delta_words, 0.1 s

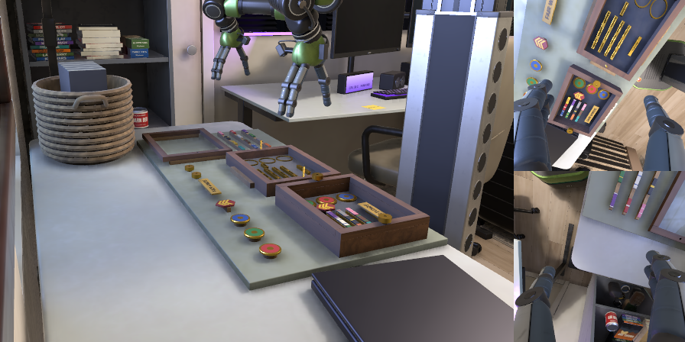R -79 255 1724, 0 100 -1, -68 0 -73, 126, tips 0 -75 146, 12 74 147, -12 74 147. L 116 228 1097, 0 100 -1, 68 0 73, 126, tips 0 75 145, 12 -74 147, -12 -74 147. Base. Camera 1196, 1 33 94, 100 -2 0

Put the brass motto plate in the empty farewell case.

R right 2 up 2 near 4 tipaway 0 L right 2 down 1 near 4 tipaway 0 B521533502
